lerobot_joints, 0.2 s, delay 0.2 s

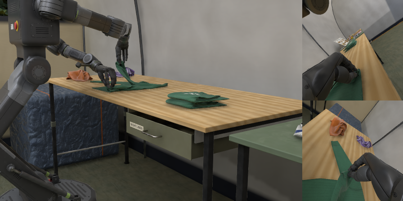R joints 76 -6 -76 50 81 -57 -22, 542 169 924, 0 -1 -100, 30 95 -1, 0, tips 16 40 125, 22 52 126, 7 52 126, -12 47 122, -27 49 110. L joints 51 36 -89 103 85 -13 -35, 354 -54 814, 9 -46 -88, -16 87 -47, 0, tips 15 -38 124, 21 -51 126, 3 -49 125, -12 -47 122, -27 -49 109. Torso joints 321. Base. Camera -466 -1696 1062, 54 82 -18, 83 -55 0
{"right_j1.pos": 75.7, "right_j2.pos": -6.2, "right_j3.pos": -75.7, "right_j4.pos": 49.7, "right_j5.pos": 81.2, "right_j6.pos": -57.1, "right_j7.pos": -22.5, "right_grip.pos": 0, "right_thumb_x.pos": 15.6, "right_thumb_y.pos": 40.1, "right_thumb_z.pos": 125.5, "right_index_x.pos": 22.1, "right_index_y.pos": 52.2, "right_index_z.pos": 126.3, "right_middle_x.pos": 7.0, "right_middle_y.pos": 52.0, "right_middle_z.pos": 125.9, "right_ring_x.pos": -12.4, "right_ring_y.pos": 47.3, "right_ring_z.pos": 122.0, "right_little_x.pos": -27.2, "right_little_y.pos": 49.4, "right_little_z.pos": 109.6, "left_j1.pos": 51.1, "left_j2.pos": 35.9, "left_j3.pos": -89.3, "left_j4.pos": 103.1, "left_j5.pos": 84.9, "left_j6.pos": -13.4, "left_j7.pos": -35.5, "left_grip.pos": 0, "left_thumb_x.pos": 14.6, "left_thumb_y.pos": -37.9, "left_thumb_z.pos": 124.3, "left_index_x.pos": 21.4, "left_index_y.pos": -50.7, "left_index_z.pos": 125.8, "left_middle_x.pos": 2.8, "left_middle_y.pos": -49.1, "left_middle_z.pos": 125.0, "left_ring_x.pos": -12.4, "left_ring_y.pos": -46.5, "left_ring_z.pos": 122.0, "left_little_x.pos": -27.3, "left_little_y.pos": -48.9, "left_little_z.pos": 109.3, "t1.pos": 321.3, "forward.pos": 0.0, "left.pos": 0.0, "turn_left.pos": 0.0}

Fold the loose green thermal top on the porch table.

{"right_j1.pos": 75.7, "right_j2.pos": -6.2, "right_j3.pos": -75.7, "right_j4.pos": 49.6, "right_j5.pos": 81.2, "right_j6.pos": -57.1, "right_j7.pos": -22.5, "right_grip.pos": 0, "right_thumb_x.pos": 21.1, "right_thumb_y.pos": 86.5, "right_thumb_z.pos": 96.9, "right_index_x.pos": 17.8, "right_index_y.pos": 23.7, "right_index_z.pos": 111.1, "right_middle_x.pos": 4.9, "right_middle_y.pos": 38.5, "right_middle_z.pos": 118.3, "right_ring_x.pos": -12.4, "right_ring_y.pos": 47.3, "right_ring_z.pos": 122.0, "right_little_x.pos": -27.1, "right_little_y.pos": 49.4, "right_little_z.pos": 109.6, "left_j1.pos": 51.0, "left_j2.pos": 35.9, "left_j3.pos": -89.2, "left_j4.pos": 102.9, "left_j5.pos": 87.1, "left_j6.pos": -13.3, "left_j7.pos": -37.3, "left_grip.pos": 8, "left_thumb_x.pos": 15.6, "left_thumb_y.pos": -32.1, "left_thumb_z.pos": 122.8, "left_index_x.pos": 20.6, "left_index_y.pos": -64.0, "left_index_z.pos": 125.3, "left_middle_x.pos": 3.9, "left_middle_y.pos": -66.5, "left_middle_z.pos": 125.3, "left_ring_x.pos": -13.1, "left_ring_y.pos": -68.3, "left_ring_z.pos": 123.1, "left_little_x.pos": -29.0, "left_little_y.pos": -69.1, "left_little_z.pos": 110.0, "t1.pos": 321.3, "forward.pos": 0.1, "left.pos": 0.0, "turn_left.pos": 0.0}
